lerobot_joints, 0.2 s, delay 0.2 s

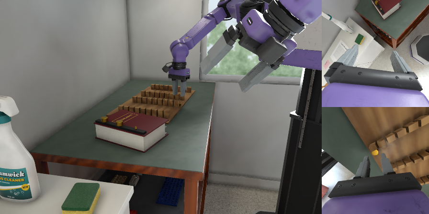R joints 72 127 71 123 62 66 -38, 194 -539 72, 0 0 -100, 29 -96 0, 34. L joints 138 24 30 95 10 -41 81, 578 71 321, 21 -62 -76, -87 24 -44, 94. Torso joints 819. Base. Camera 978 406 436, -55 -77 -34, -81 58 -1
{"right_j1.pos": 72.5, "right_j2.pos": 127.2, "right_j3.pos": 70.6, "right_j4.pos": 122.7, "right_j5.pos": 62.3, "right_j6.pos": 66.2, "right_j7.pos": -38.4, "right_grip.pos": 36, "left_j1.pos": 138.2, "left_j2.pos": 24.5, "left_j3.pos": 30.3, "left_j4.pos": 94.6, "left_j5.pos": 10.4, "left_j6.pos": -40.9, "left_j7.pos": 81.1, "left_grip.pos": 100, "t1.pos": 818.8, "forward.pos": 0.0, "left.pos": 0.0, "turn_left.pos": 0.0}

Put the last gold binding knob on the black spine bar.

{"right_j1.pos": 74.8, "right_j2.pos": 124.2, "right_j3.pos": 65.5, "right_j4.pos": 120.2, "right_j5.pos": 60.7, "right_j6.pos": 63.2, "right_j7.pos": -30.2, "right_grip.pos": 36, "left_j1.pos": 138.2, "left_j2.pos": 24.4, "left_j3.pos": 30.3, "left_j4.pos": 94.6, "left_j5.pos": 10.4, "left_j6.pos": -40.9, "left_j7.pos": 81.2, "left_grip.pos": 100, "t1.pos": 818.8, "forward.pos": 0.0, "left.pos": 0.0, "turn_left.pos": 0.0}
